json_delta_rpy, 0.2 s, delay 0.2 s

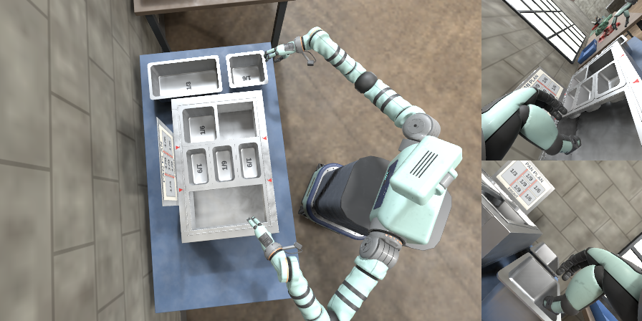R 733 -327 167, 45 28 -85, 73 44 53, 37, tips 13 15 104, 18 64 105, 3 65 105. L 524 330 262, 35 -16 -92, -83 41 -38, 38, tips 13 -14 104, 18 -64 105, 3 -64 105. Base. Camera 606 277 1349, 6 -13 -99, -91 -41 0

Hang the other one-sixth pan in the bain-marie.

{"right": {"position": {"x": 1.7, "y": 0.2, "z": -3.3}, "grip": 0.47}}
